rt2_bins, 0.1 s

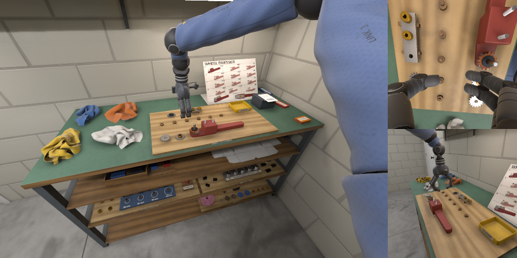R 838 -38 97, 2 0 -100, -99 -16 -2, 50, tips 0 -37 160, 15 35 161, -15 36 162. Camera 143 -13 510, 79 -9 -60, -12 -99 0

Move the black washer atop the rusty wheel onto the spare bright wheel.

0 115 120 131 128 128 128 173 128 128 128 128 128 128 128 128 128
